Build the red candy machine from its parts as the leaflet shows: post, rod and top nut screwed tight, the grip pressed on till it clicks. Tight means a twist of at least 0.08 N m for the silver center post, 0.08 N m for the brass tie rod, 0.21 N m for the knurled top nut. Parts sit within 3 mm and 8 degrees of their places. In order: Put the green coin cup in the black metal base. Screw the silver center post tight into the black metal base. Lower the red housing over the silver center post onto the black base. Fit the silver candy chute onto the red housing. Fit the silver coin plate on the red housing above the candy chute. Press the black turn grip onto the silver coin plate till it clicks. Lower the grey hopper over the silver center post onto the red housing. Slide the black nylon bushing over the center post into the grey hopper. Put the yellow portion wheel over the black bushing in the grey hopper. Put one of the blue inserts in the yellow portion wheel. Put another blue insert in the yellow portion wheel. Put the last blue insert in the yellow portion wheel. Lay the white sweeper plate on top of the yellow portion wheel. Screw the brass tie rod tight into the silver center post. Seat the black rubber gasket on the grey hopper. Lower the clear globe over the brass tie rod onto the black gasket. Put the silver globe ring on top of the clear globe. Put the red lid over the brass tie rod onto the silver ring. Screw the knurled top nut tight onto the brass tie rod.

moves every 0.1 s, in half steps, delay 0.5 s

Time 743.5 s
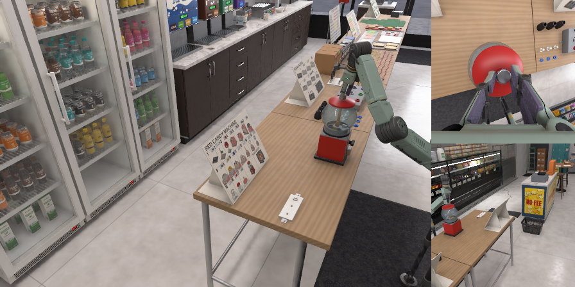C532 R650660607500594533584482551029e671667528

R498506501498608540500e499500498
R498504501500608540500e499500496
R500502500502606537500e499502496
R500502500502608539500e499502496
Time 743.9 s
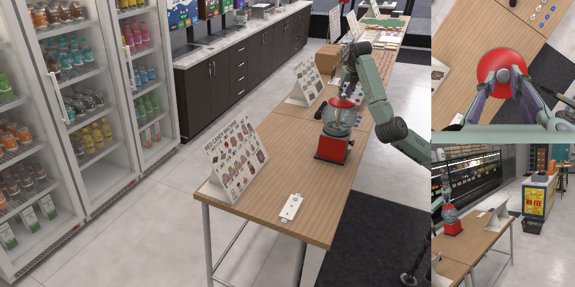C532 R650660607501594533597507477028e671667528

R501502502502608539500e500502494
R501502502504606539500e498502494
R500502500503606537500e498504492
R500502500503606537500e498504494
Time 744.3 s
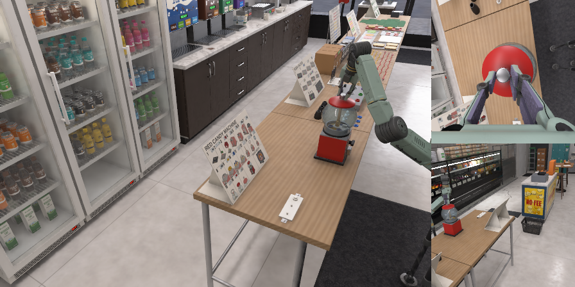C532 R650660606501595532557526422029e671667528

R500502500501606535500e499502496
R499502498500600534500e499502498
R500504500499564521500
R499504498499524509500
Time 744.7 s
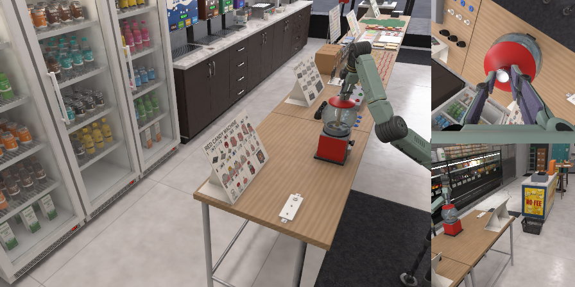C532 R650660607500595532468530410029e671667528

hold
hold
R499506498498500501511
hold
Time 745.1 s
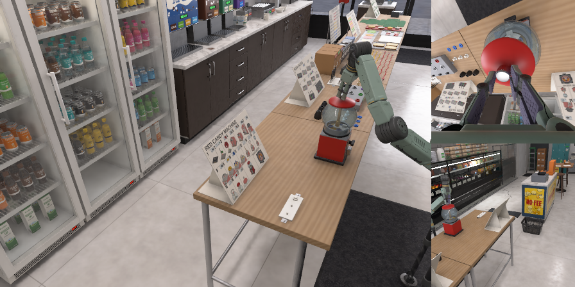C532 R650660607500594533415518450028e671667528

hold
hold
R500498500499492498500
R500498500500458485500
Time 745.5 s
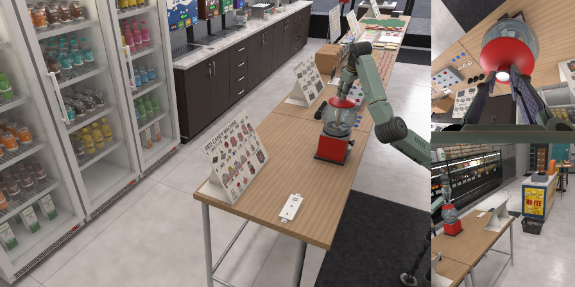C532 R650660607500594533414517452028e671667528

R500500500500420473500
R500500500499398465500
R500500500499398465500e513484489
R500500500501396464500e504494494
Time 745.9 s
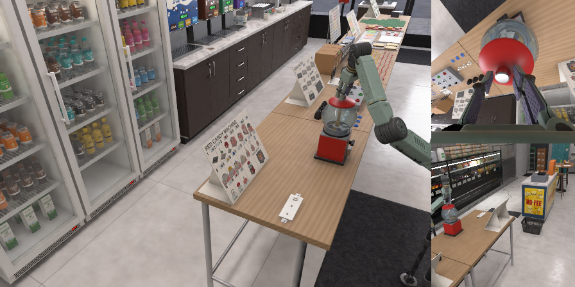C532 R650660607500595533415517450039e671667527

R500500500502398466500e499500498
R500500500500398466500e500502500
R500500500499396465500e500500500
R500500500501394464500e499500498
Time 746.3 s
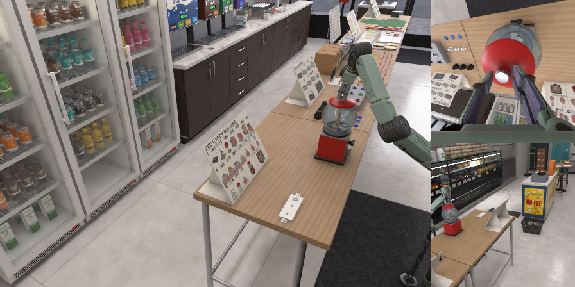C532 R650660607500595532459529414039e674664525

R500500500501396464500e499502498
R500500500499398465500e499502503
R500500500499396465500e499500503
R500500500501394464500e500500500
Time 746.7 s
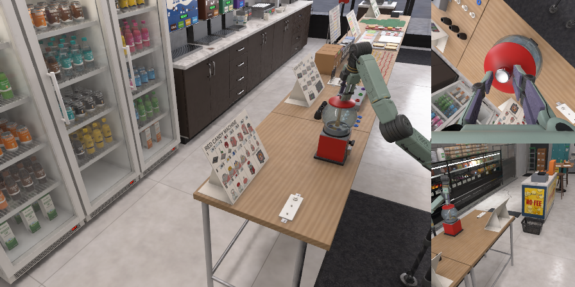C532 R650660607500595532544529415039e674664525

R500500500501394464500e499500498
R500500500499398465500e500500500
R500500500499396465500e500500500
R500500500499398465500e500502500
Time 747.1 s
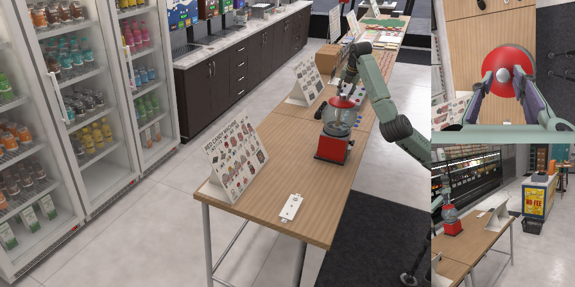C532 R650660607500595532595510470039e674664525

R500500500501396464500e500500500
R500500500501394464500e500500500
R500500500499396465500e500500500
R500500500499396465500e500500500
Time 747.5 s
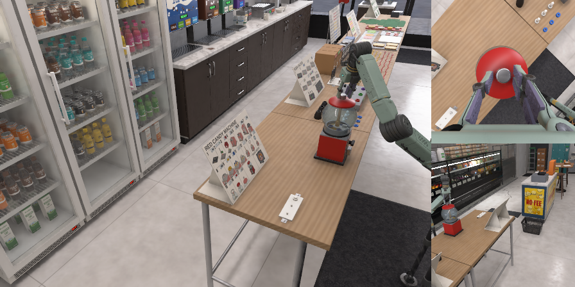C532 R650660607500595532593488535039e674664525

R500500500499398465500e500500500
R500500500499396465500e500502500
R500500500499396465500e500500500
R500500500499396465500e500502500
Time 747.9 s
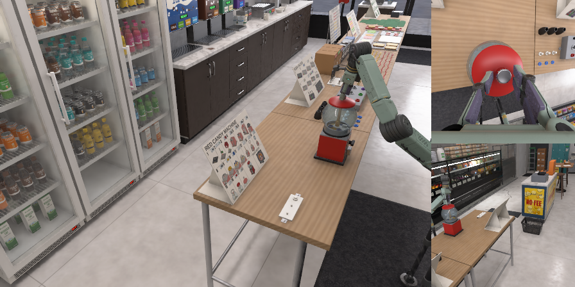C532 R650660607500595532538470588039e674664525

R500500500500398466500e500502500
R500500500499396465500e500502500
R500500500500404466500e500500500
R500500500501438479500
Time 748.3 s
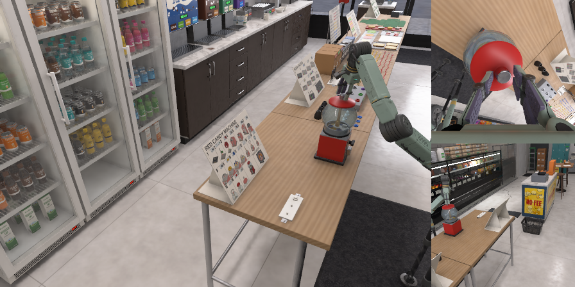C532 R650660607500595532460471587039e674664525

hold
R500500500499496498500
R500500500500500500478
hold
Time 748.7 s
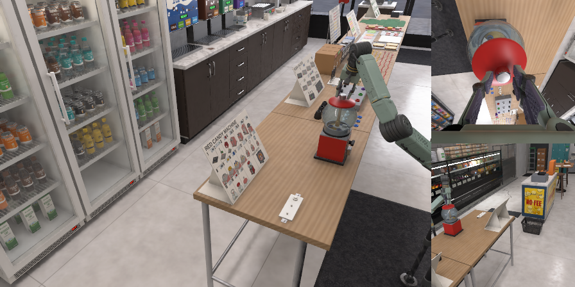C532 R650660607500595532404491527039e674664525

hold
hold
hold
hold
